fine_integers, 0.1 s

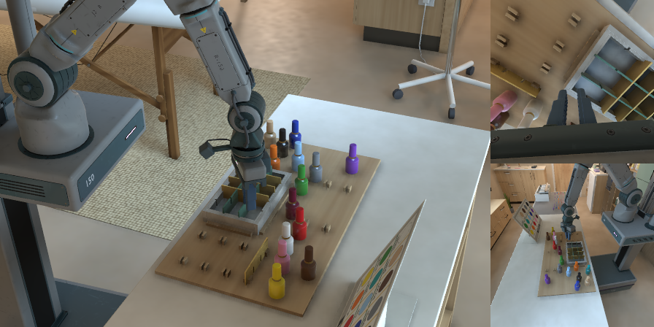R 492 36 95, 0 0 -100, -55 84 0, 14. Base. Camera 897 -1148 1043, -27 78 -56, 95 31 -3
49248,3559,9461,-9001,30098,-64,1427,0,0,0

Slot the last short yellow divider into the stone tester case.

50880,-56,9251,-13348,28432,-64,1427,-10,-1,4
